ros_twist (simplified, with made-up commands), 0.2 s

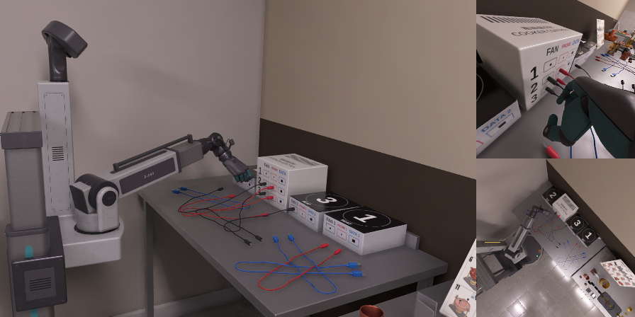R 717 168 85, 38 20 -90, 39 -92 -5, 8, tips 18 28 104, 18 68 105, 6 34 84, -9 29 74, -18 31 65. Base. Camera -127 -1646 683, 40 89 -24, 92 -40 3

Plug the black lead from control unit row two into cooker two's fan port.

twist: {linear: {x: -0.121, y: 0.181, z: -0.046}, angular: {x: 0.00, y: 0.02, z: 0.19}}
gripper: {position: 0.008}
thumb: {thumb_x: 0.000, thumb_y: 0.000, thumb_z: 0.000}
index: {index_x: 0.000, index_y: 0.000, index_z: 0.000}
middle: {middle_x: 0.000, middle_y: 0.000, middle_z: 0.000}
ring: {ring_x: 0.000, ring_y: 0.003, ring_z: 0.008}
little: {little_x: 0.000, little_y: 0.000, little_z: 0.000}
cmd_vel: {linear: {x: 0.000, y: 0.000}, angular: {z: 0.00}}
